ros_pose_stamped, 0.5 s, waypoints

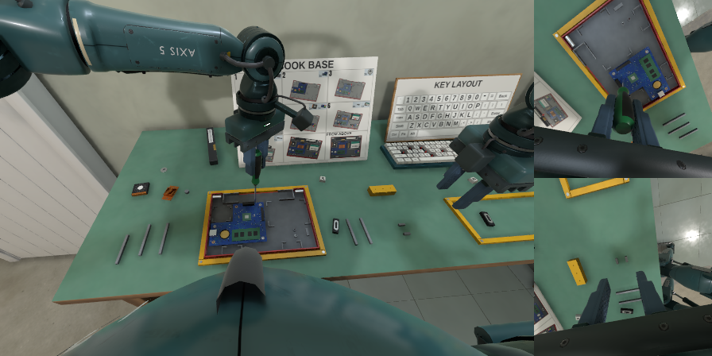R 326 -387 977, 0 1 -100, -100 0 0, 37. L 427 -10 985, -7 6 -100, -69 72 9, 22. Base. Head -5 48. Camera 108 -7 1298, 67 -6 -74, -9 -100 0
right_pose: {position: {x: 0.3258, y: -0.3867, z: 0.9768}, orientation: {x: -0.709, y: 0.706, z: 0.003, w: 0.005}}
right_gripper: {position: 0.0371}
left_pose: {position: {x: 0.4272, y: -0.0099, z: 0.9846}, orientation: {x: 0.374, y: -0.926, z: -0.043, w: 0.020}}
left_gripper: {position: 0.0222}
base: {forward: 0.0000, left: 0.0000, turn_left: 0.000}
head: {pan: -0.085, tilt: 0.837}

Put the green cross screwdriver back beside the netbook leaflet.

right_pose: {position: {x: 0.3520, y: -0.2825, z: 1.0032}, orientation: {x: -0.703, y: 0.700, z: 0.086, w: 0.091}}
left_pose: {position: {x: 0.4142, y: -0.0062, z: 1.0000}, orientation: {x: 0.729, y: -0.661, z: -0.118, w: 0.133}}
left_gripper: {position: 0.0000}
base: {forward: -0.0001, left: 0.0000, turn_left: 0.000}
